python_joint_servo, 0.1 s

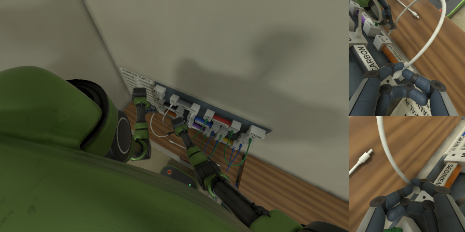R joints -52 21 58 -3 -86 -1, 439 218 886, 36 41 -84, 47 69 55, 0, tips 0 4 138, 12 16 147, -12 -21 98. L joints 36 4 102 -10 -106 -90, 440 416 1002, 31 -40 -86, -53 68 -51, 0, tips 0 -1 138, 12 -14 146, -12 22 98. Torso joints 806. Base. Camera 91 36 1795, 43 24 -87, 49 -87 0
right.servo_j([-0.906, 0.373, 1.013, -0.060, -1.502, -0.014])
right.gripper.move(0.000)
right.move_thumb(0.000, 0.004, 0.138)
right.move_index(0.012, 0.016, 0.147)
right.move_middle(-0.012, -0.021, 0.098)
left.servo_j([0.621, 0.065, 1.778, -0.175, -1.847, -1.576])
left.gripper.move(0.000)
left.move_thumb(0.000, -0.001, 0.138)
left.move_index(0.012, -0.014, 0.146)
left.move_middle(-0.012, 0.022, 0.098)
torso.move(0.806)
base.move(0.000, 0.000, 0.000)

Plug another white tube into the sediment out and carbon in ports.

right.servo_j([-0.903, 0.372, 1.016, -0.055, -1.505, -0.021])
right.move_thumb(0.000, 0.019, 0.128)
right.move_index(0.012, -0.010, 0.133)
right.move_middle(-0.012, -0.022, 0.098)
left.servo_j([0.619, 0.062, 1.784, -0.176, -1.851, -1.575])
left.move_thumb(0.000, -0.010, 0.133)
left.move_index(0.012, 0.012, 0.132)
